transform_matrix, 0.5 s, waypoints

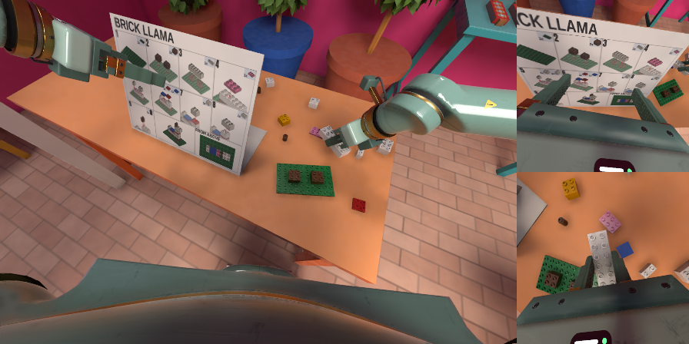R 528 -178 76, 38 24 -89, 54 -84 0, 31. L 520 273 251, 61 -35 -71, -50 -86 0, 110. Base. Camera 205 6 453, 47 4 -88, 9 -100 0
right matrix: 0.754 0.539 0.376 0.528 0.481 -0.843 0.242 -0.178 0.447 -0.001 -0.894 0.076; gripper: 0.031
left matrix: 0.613 -0.505 0.607 0.520 -0.361 -0.863 -0.353 0.273 0.703 -0.003 -0.712 0.251; gripper: 0.110
base: 0.000 0.000 0.000

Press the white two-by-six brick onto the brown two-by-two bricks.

right matrix: 0.325 0.933 0.158 0.472 0.836 -0.361 0.414 -0.134 0.443 -0.003 -0.896 0.080; gripper: 0.020
left matrix: 0.613 -0.505 0.608 0.520 -0.361 -0.863 -0.353 0.273 0.703 -0.003 -0.712 0.251
